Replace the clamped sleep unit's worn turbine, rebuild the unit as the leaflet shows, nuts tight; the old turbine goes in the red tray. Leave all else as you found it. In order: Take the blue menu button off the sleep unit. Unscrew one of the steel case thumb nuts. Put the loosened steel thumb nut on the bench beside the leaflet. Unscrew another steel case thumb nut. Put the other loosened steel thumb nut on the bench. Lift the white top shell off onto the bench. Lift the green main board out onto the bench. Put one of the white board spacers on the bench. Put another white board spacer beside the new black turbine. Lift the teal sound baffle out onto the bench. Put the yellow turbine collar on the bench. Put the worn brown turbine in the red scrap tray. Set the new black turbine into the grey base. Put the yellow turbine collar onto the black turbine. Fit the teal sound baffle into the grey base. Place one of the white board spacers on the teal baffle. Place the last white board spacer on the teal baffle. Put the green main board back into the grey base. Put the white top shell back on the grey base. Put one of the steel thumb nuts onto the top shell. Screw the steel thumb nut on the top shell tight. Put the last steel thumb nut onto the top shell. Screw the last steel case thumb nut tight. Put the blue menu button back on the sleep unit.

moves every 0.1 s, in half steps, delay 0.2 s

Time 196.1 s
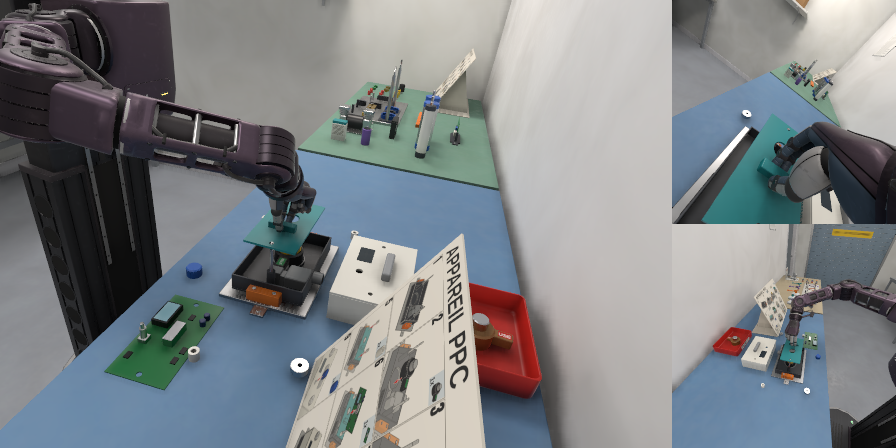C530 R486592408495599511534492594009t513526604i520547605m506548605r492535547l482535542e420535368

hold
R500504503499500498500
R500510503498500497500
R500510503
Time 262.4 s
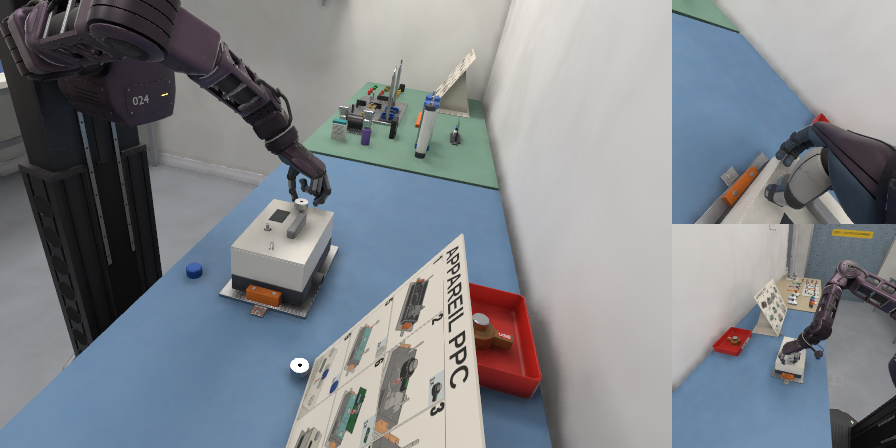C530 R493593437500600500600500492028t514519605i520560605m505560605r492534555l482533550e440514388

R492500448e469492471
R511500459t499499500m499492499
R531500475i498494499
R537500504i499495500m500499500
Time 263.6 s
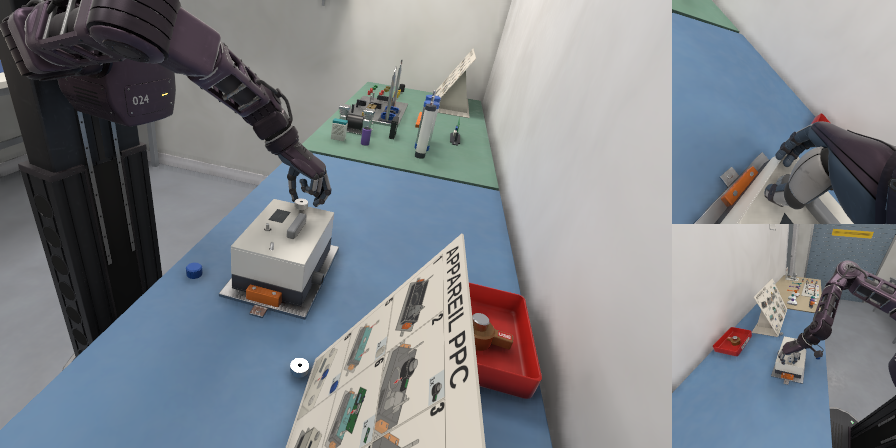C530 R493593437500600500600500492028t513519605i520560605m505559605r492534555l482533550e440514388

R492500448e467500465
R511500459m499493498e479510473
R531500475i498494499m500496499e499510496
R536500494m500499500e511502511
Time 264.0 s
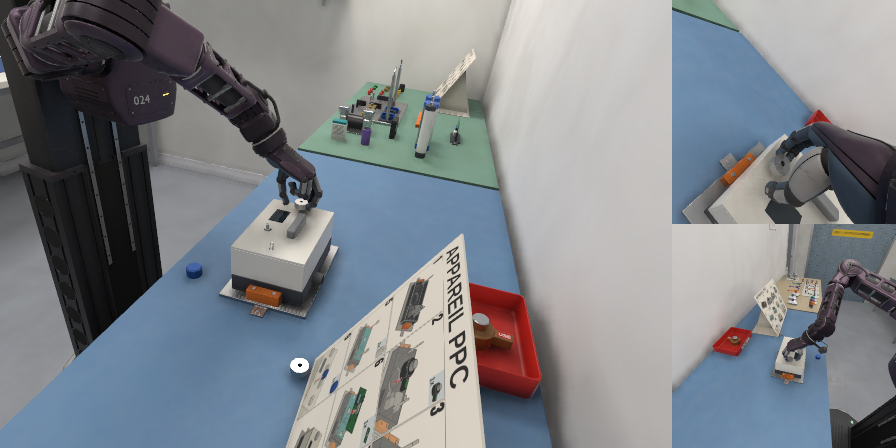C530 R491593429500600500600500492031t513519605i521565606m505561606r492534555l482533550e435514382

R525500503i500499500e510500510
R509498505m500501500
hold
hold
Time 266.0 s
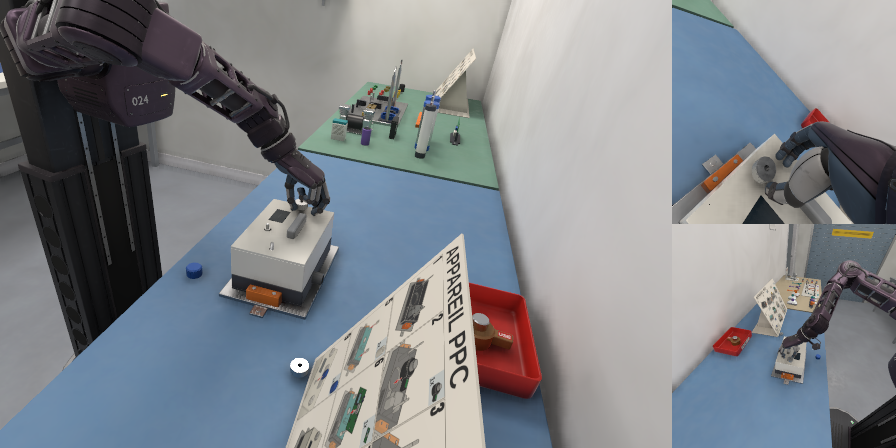C530 R496594429499600500600501491028t510518605i520559605m505559605r492534555l482533550e438515385

R489498541t508505500
R469500522t506507499e499496498
R461500490t501503500e481494479
R472498464t499500500e471492469
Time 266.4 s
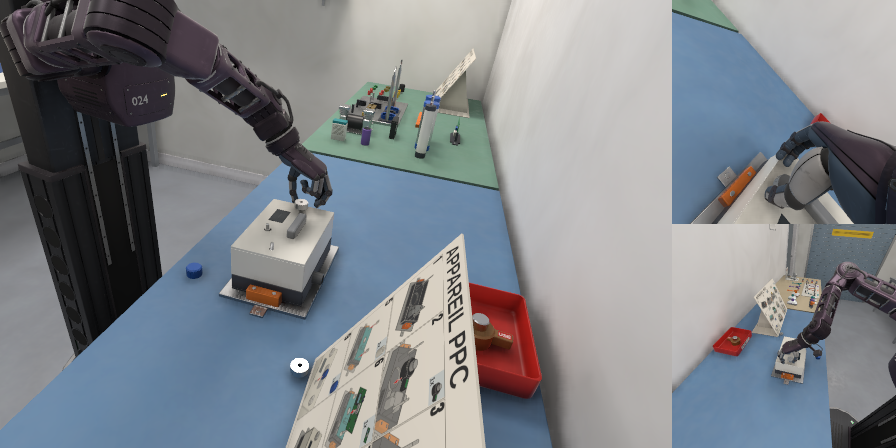C530 R494594437500600500600500491029t513518605i520560605m505560605r492534555l482533550e441515388

R487500451
R501502449m499494499
R521500466i499496500m499493499
R539498488i499494500m500498500
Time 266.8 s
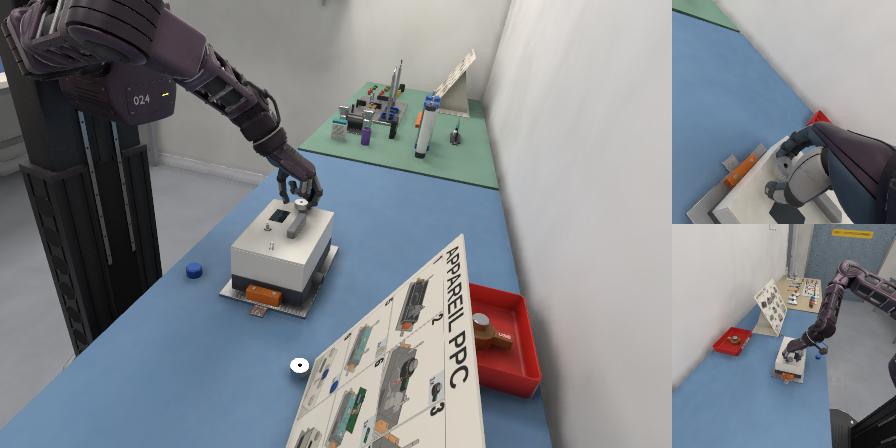C530 R490594431500600500600500492032t513519604i521565606m505563606r492534555l482533550e435514382

R532498518
R512500539
R504500548i500501500e525500529
R502500552i500501500e526498530
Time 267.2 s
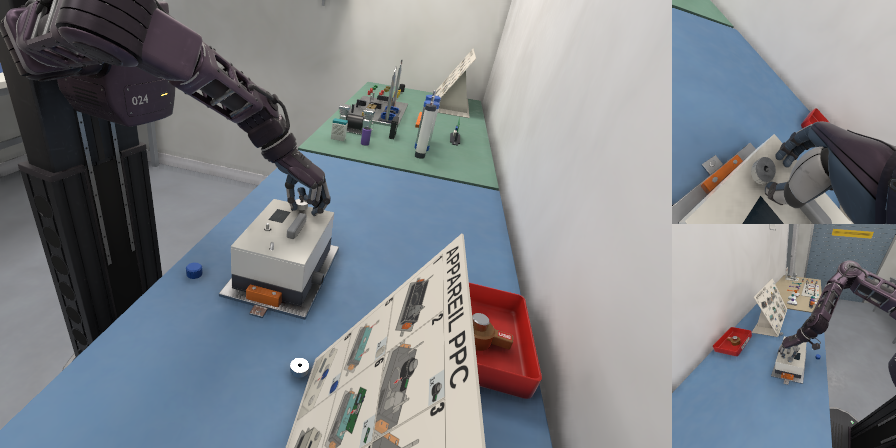C530 R496594429499600500600501491029t510518604i520559606m505559605r492534555l482533550e438515385

R488498543t508506500e515496519
R469498522t506508500
R461500490t502503500
R470498462t499500500
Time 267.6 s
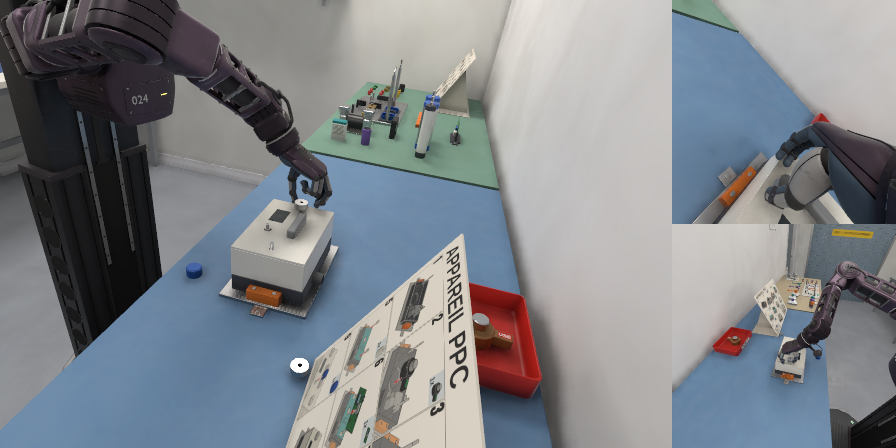C530 R494594437500600500600500491029t513518605i520560606m505559605r492534555l482533550e441514388

R486500450
R501502449m499494498
R521500466i499496499m499493498
R537498489i499493499m500498499e511494514
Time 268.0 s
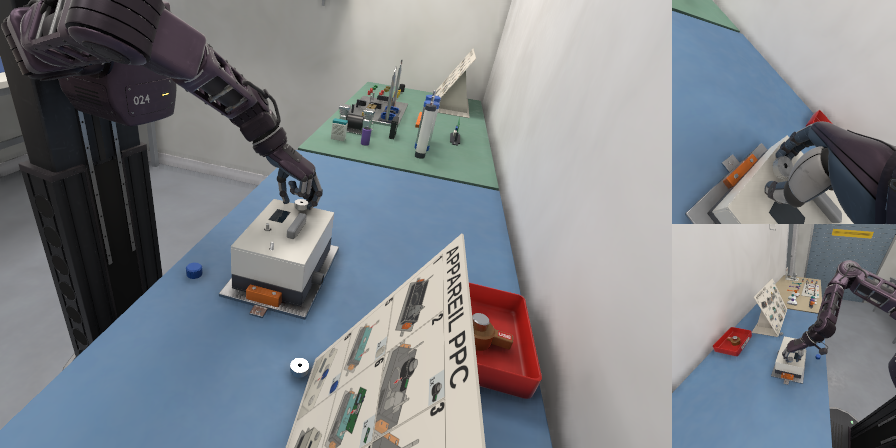C530 R490594430500600500600500492032t513519605i521565606m506563606r492534555l482533550e435515382

R530500519i500498500
R515500539m500501500
R504500548
R504498550t506502500
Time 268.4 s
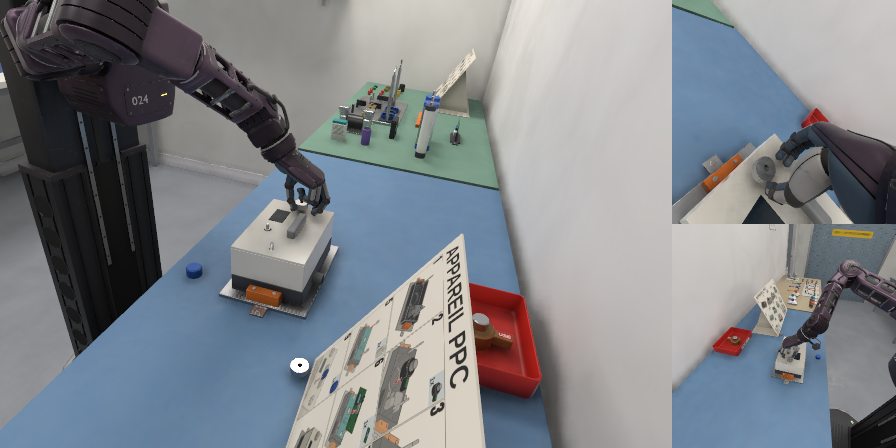C530 R496594429499600500600501491028t510518604i520559605m505559605r492534555l482533550e438514385

R488498540t508506500
R469498522t507508500
R460500491t501503500e481494479
R470500465t499500500e472492471
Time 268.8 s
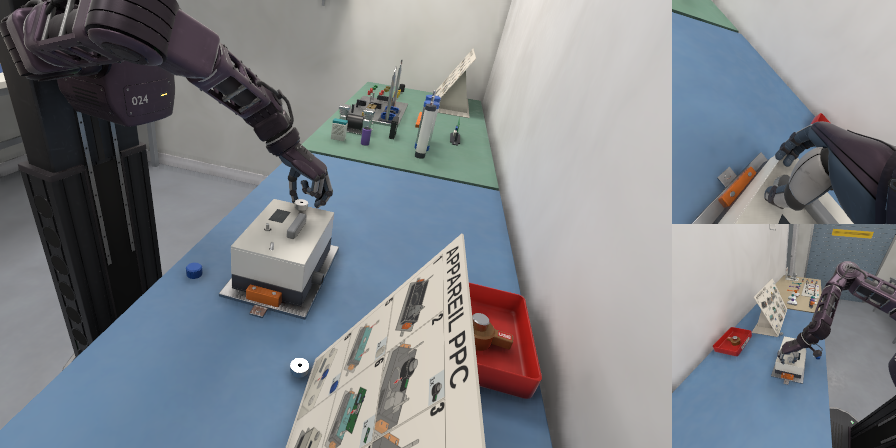C530 R494594437500600499600500491029t513518605i520559606m505560605r492534555l482533550e441515388

R487500451
R501502449m499493499
R521502466m499492499
R539500485i498494499m500498500
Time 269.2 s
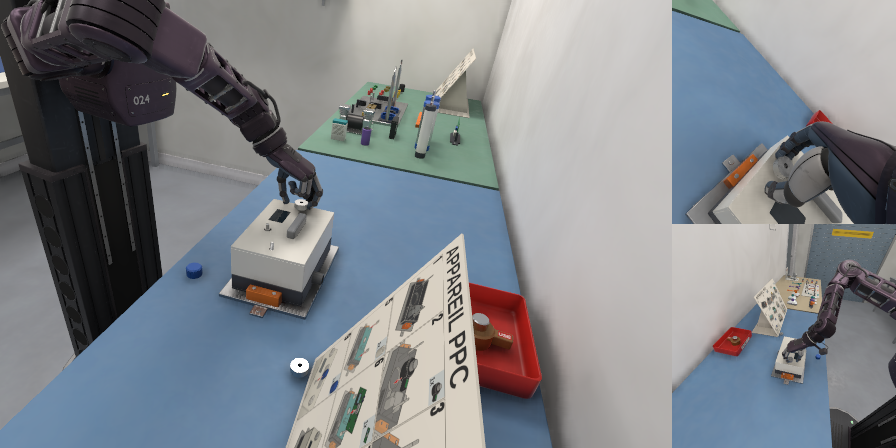C530 R490594431500600500600500492032t513519605i521564606m506563605r492534555l482533550e435514383

R534498501i499498499
hold
Ri500501500m500501500
hold
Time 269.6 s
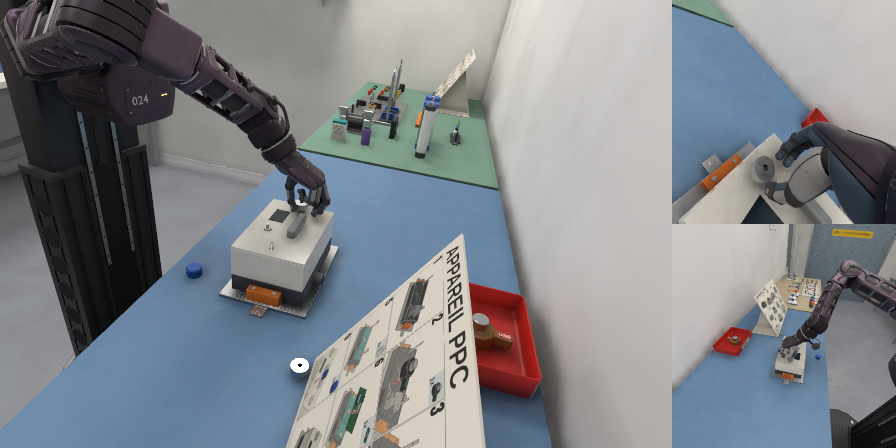C530 R496594427499600500600501491027t513519605i520559605m505559605r492534555l482533550e437514384

hold
R498500520
R497500538
R501500550e525498529
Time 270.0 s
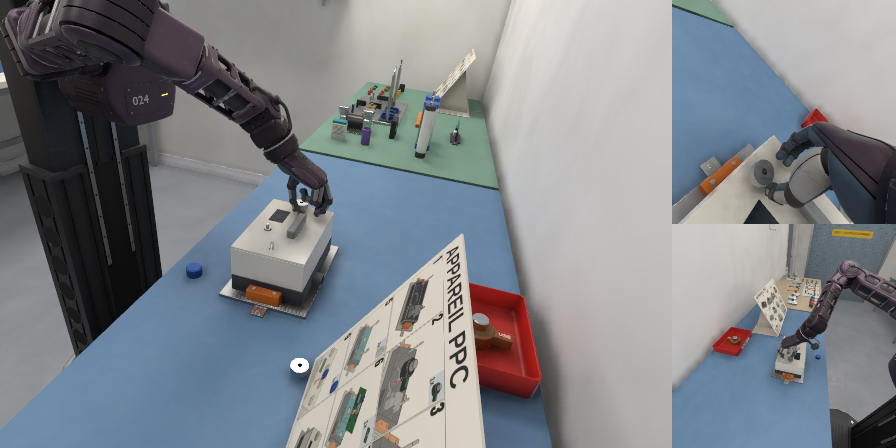C530 R496594427500600500600500491028t513519605i520560605m505560605r492534555l482533550e437515384

R504498553t505502500e525500529
R489498541t508506500e514498517
R468498520t506508499e496500495
R460500488t501502500e480496478
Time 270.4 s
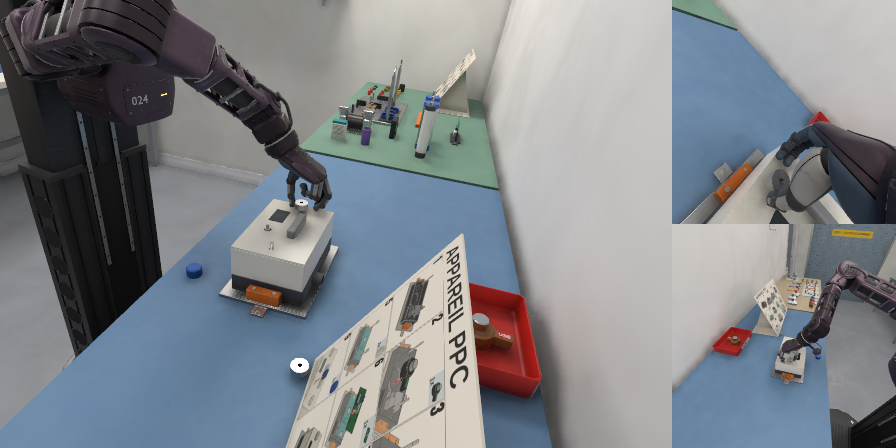C530 R496594436500600500600500491032t511516605i520560605m505560605r492534555l482533550e441515389

R470500462e471494469
R487500451
R502500450m499493499
R521500466t499500500i499496500m499493499
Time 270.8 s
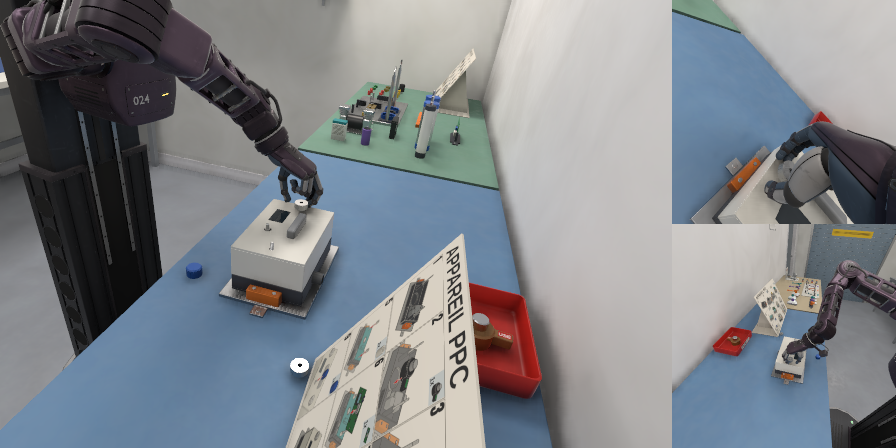C530 R490594433500600500600500492032t513519605i520561605m506566606r492534555l482533550e437514384

R537500489i499493499m500498500
R530500519i500498500
R514500540m500501500
R504500548
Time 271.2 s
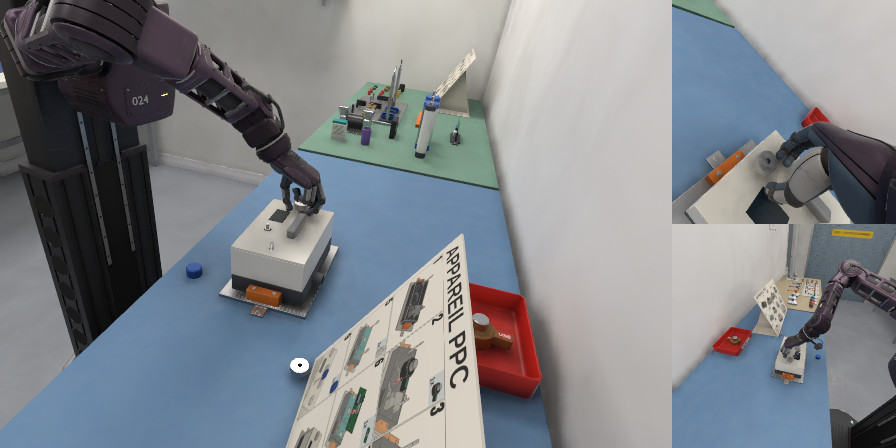C530 R495594427500600500600500491027t513519605i520559605m505559605r492534555l482533550e437514384

R504498550t506502500e526500530
R489498541t509506500e515496519
R469498522t507508499e498498497
R461500490t501503500e480496478
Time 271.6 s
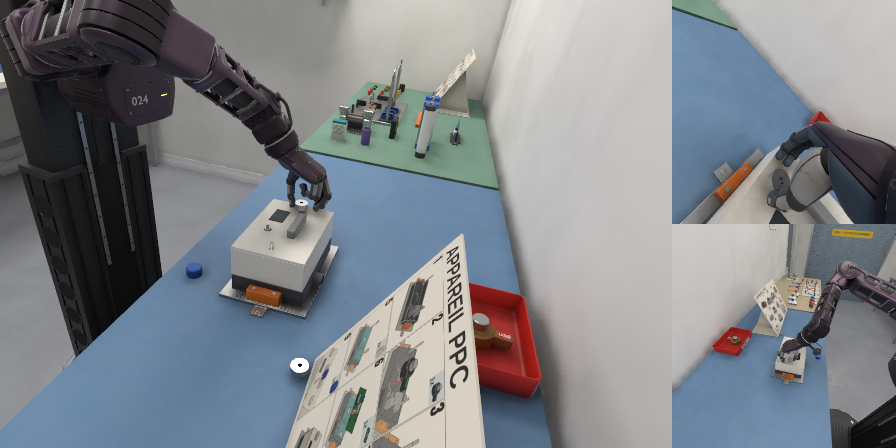C530 R496594435500600500600500491032t511515605i520559606m505559605r492534555l482533550e441514389

R469500463t499500500
R487500451
R501502449t499499500m499494499e470508465
R521500466m499493498e487518480
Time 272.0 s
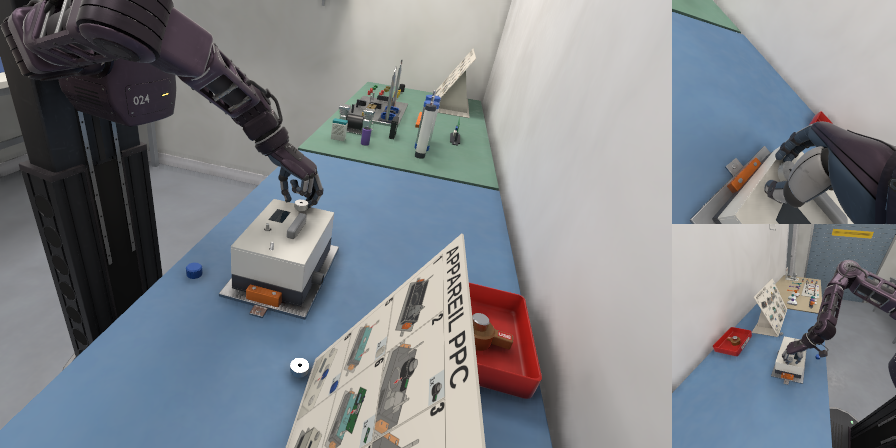C530 R490594433500600500600500492031t514520604i520560606m506566606r492534555l482533550e437514384

R536500487i498494499m500498500e505520496
R531500517i499498499e520510515
R512500539
R505500549i500501500
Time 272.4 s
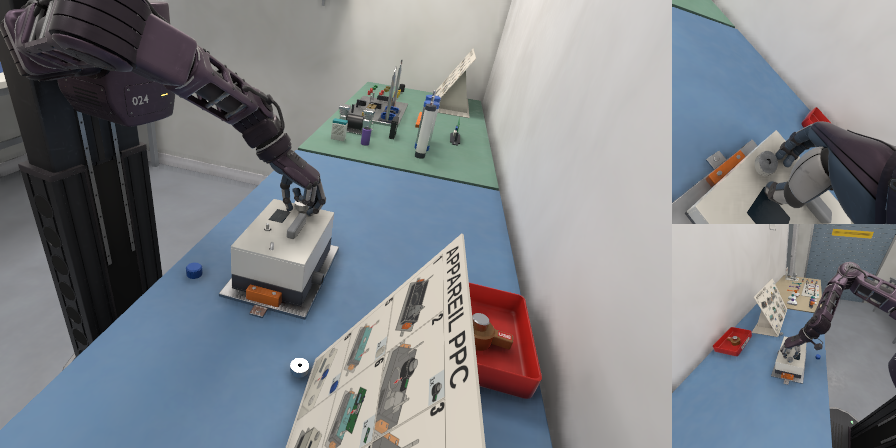C530 R495594427500600500600500491027t513519604i520559605m505559605r492534555l482533550e436517383

R502498552
R489498541t508506500
R469500522t506508500
R461500490t501503500
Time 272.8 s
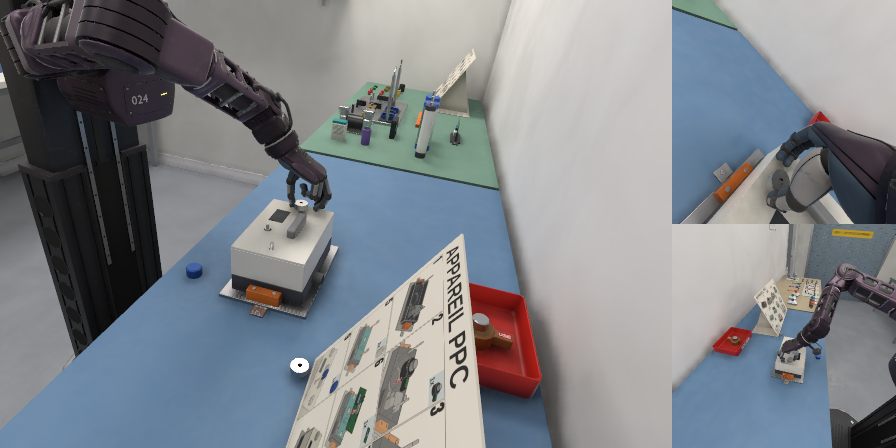C530 R496594435500600500600500491031t511515605i519559605m505559606r492534555l482533550e441517387

R469498463t499500500e468496466
R487498451e467492467
R501502449m499494498e472494474
R521502466m499493498e491496492
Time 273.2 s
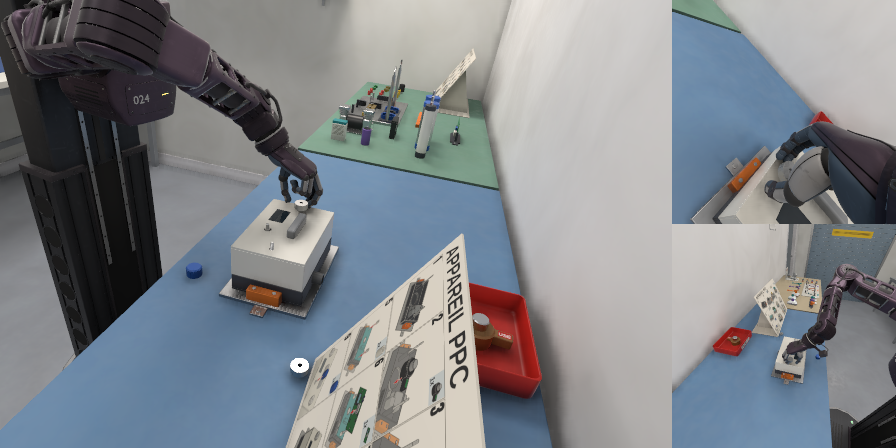C530 R490594433500600500600500492031t513520605i520561605m506566607r492534555l482533550e436517382

R537500489i499494499m500498499e509500508
R532498518i500498500e520502520
R514498537m500501500e523498526
R504498548
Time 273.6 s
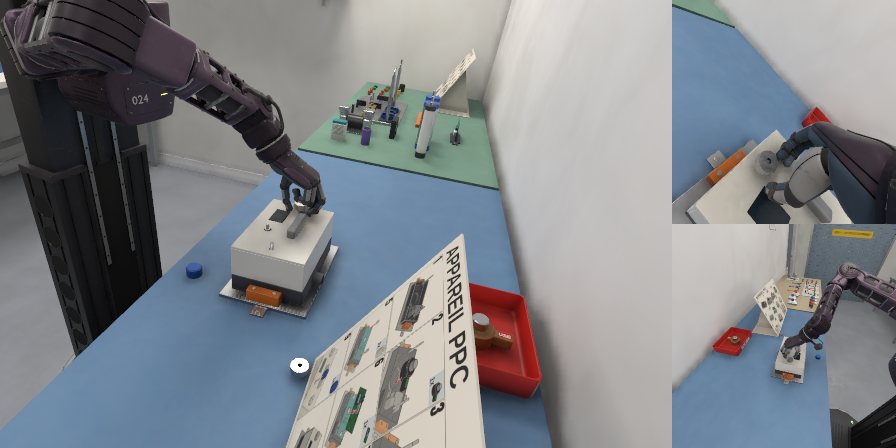C530 R495594427500600500600500491027t513519605i520560605m505559605r492534555l482533550e436517383

R502498552t505502500
R488498543t508506500
R469500522t507508499
R461500490t502503500
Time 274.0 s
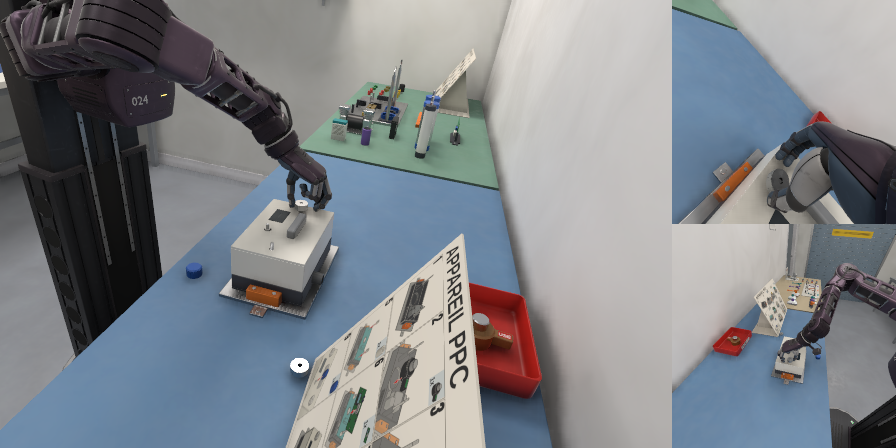C530 R496594435500600500600500491031t511516605i520559605m505560605r492534555l482533550e441517388

R470500462t499500500
R487500451m500499500e467494465
R500502452m499493499e473496473
R522500463m499492498e490496490
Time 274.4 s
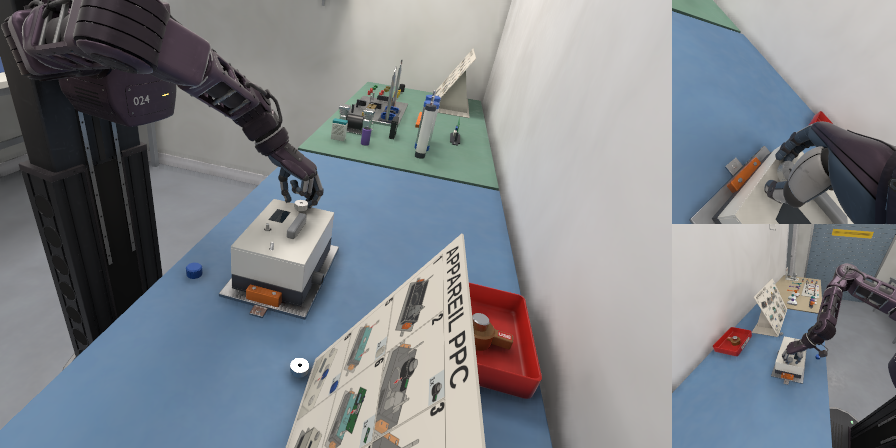C530 R490594433500600500600500492031t514520604i520560606m506567606r492534555l482533550e436517382

R538500483i498494499m500498500e509496511
R534498498i500498499
hold
Ri500501500
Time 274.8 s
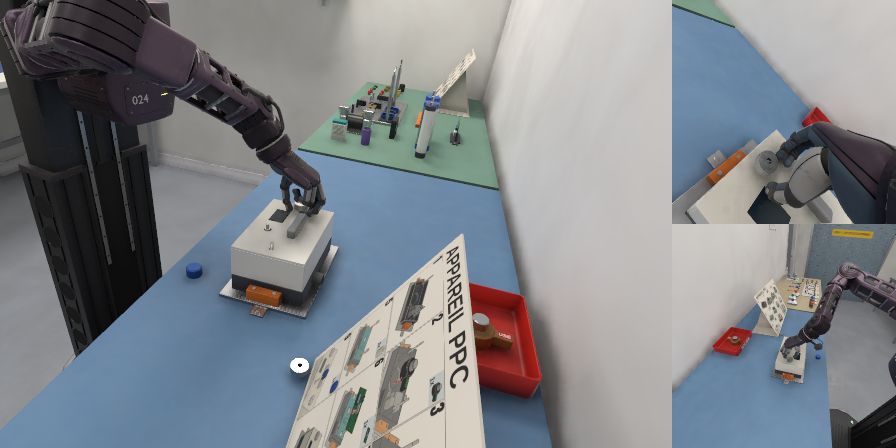C530 R495594427500600500600500491027t513519604i520559605m505559605r492534555l482533550e436516383

hold
hold
R496500521
R495500539
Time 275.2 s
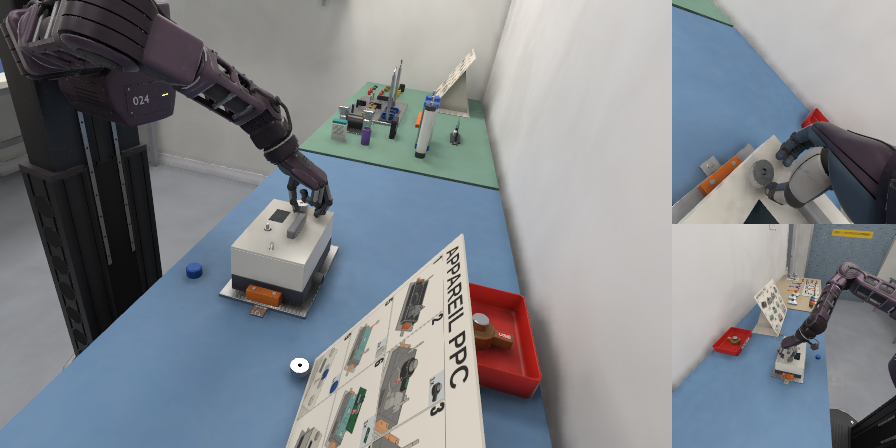C530 R496594427500600500600500491028t512519604i520560605m505559605r492534555l482533550e436516383

R501500550
R505498552t505501500
R489498544t510504501
R469498525t510508500
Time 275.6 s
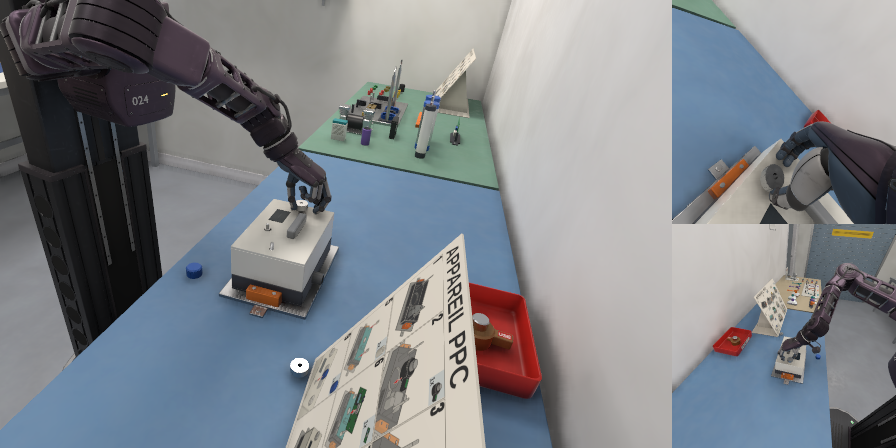C530 R495594432499600499600500491033t503514604i520560605m505559605r492534555l482533550e440517387

R461500490t503503500e480494478
R470498462t499501500e470492468
R487500451e468492469
R499502450t498499500
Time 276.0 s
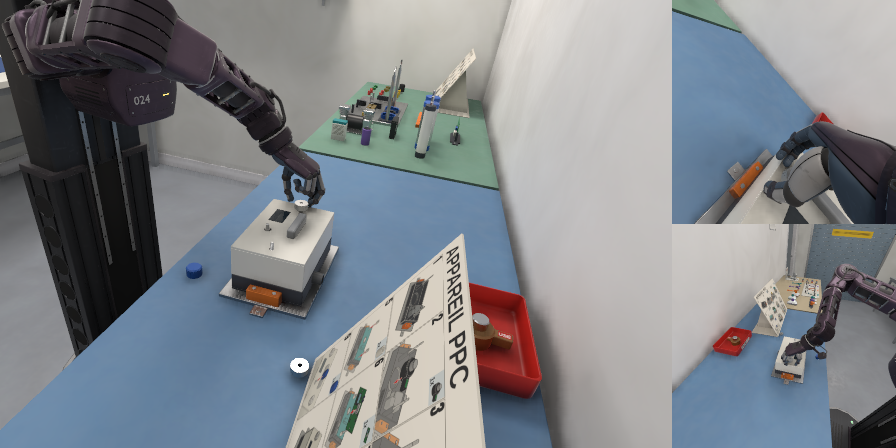C530 R491594435500600500600500492029t515520605i520560605m506563606r492534555l482533550e438516384

R508500468m499492498
R513498495i499493500
R514498522i500497500m500499500
R510500533500496500500i500499500m500501500
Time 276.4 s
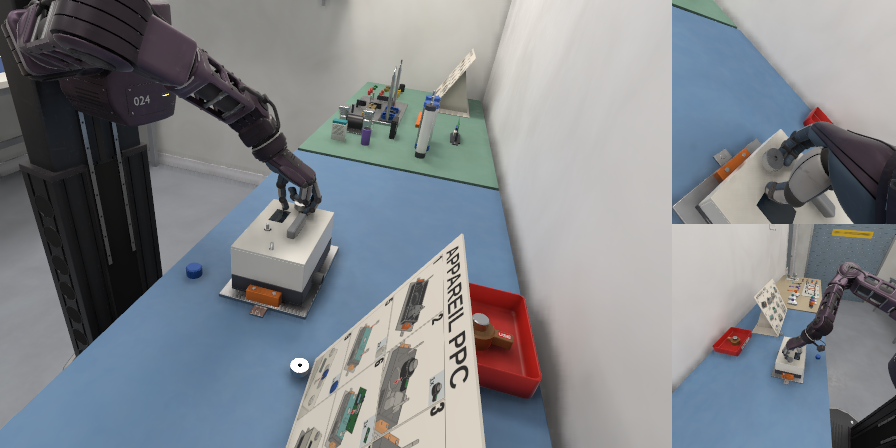C530 R491594428500600500600500491028t513519605i520561605m505559605r492534555l482533550e435516382

R504502525500472500500
R499500511500448500500i500501500
R497498500500456497500e484486490
hold
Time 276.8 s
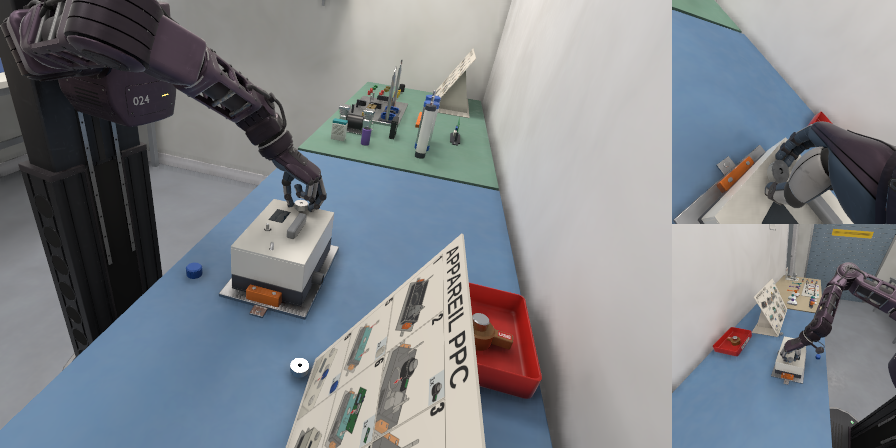C530 R493595432499600500600501503028t513519605i520559605m505559605r492534555l482533550e436516382

R500498503500496500500
hold
R500500503
hold
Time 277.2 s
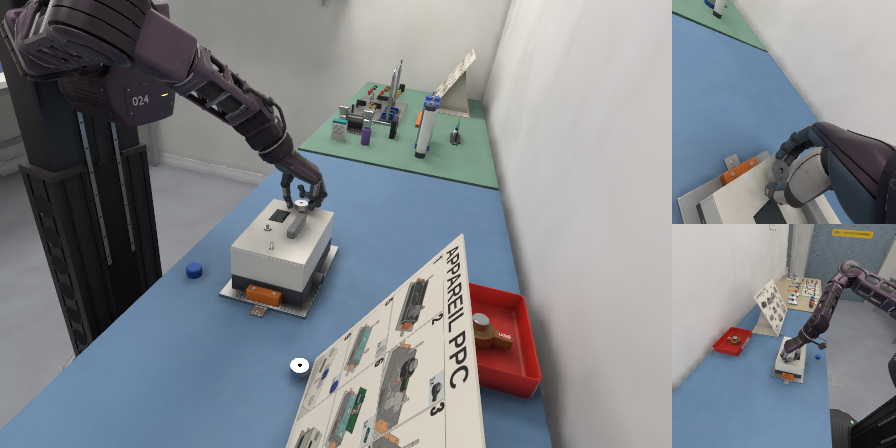C530 R493594432500600500598500518028t513519605i520560605m505560605r492534555l482533550e435514382

hold
Rt500506500i500495500m500495500
hold
Ri500495500
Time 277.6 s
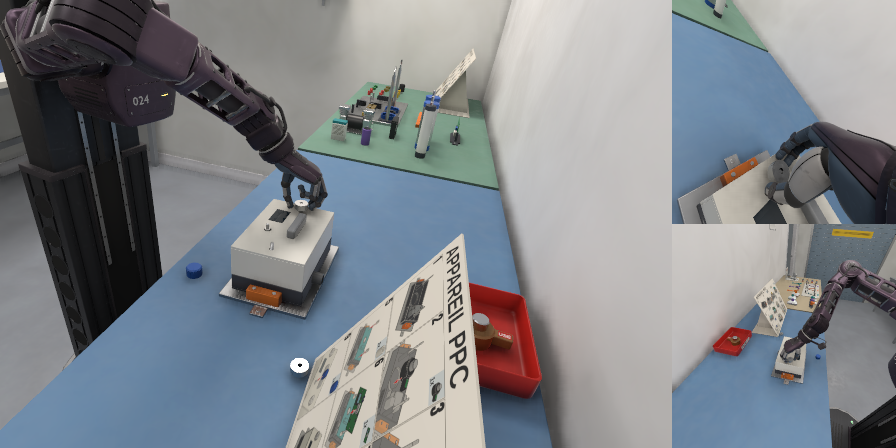C530 R493594432500600500598500518028t513519605i520560605m505559605r492534555l482533550e435514382

Rt501508498i500497499m500497499
Rt502524490i498489496m500490495r500500498l501500498
Rt504536482i498483493m499484492
Rt504532485i498485494m499486493r500500498
Ri498484495m499485494r500500498l501500498
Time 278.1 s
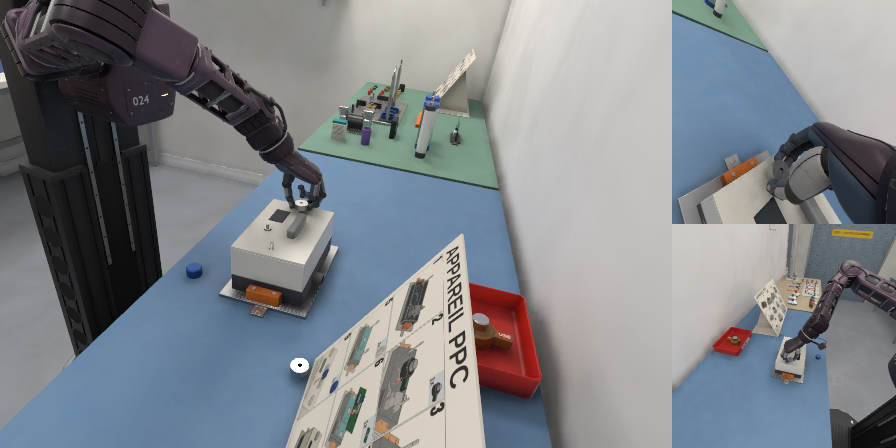C530 R493594432500600500598500518018t513524604i520555605m505555604r492534554l482533549e435514382

R502498503500502500500t504529487i497486495r500500498
R502498503500506500500t504527489i497487496m501487495r500500498l500500498
R501498502500516500500t504523491i497490497m501490496r500500498l500500498
R501498502500546500500t503518494i498493498m501492497r500500498l500500498
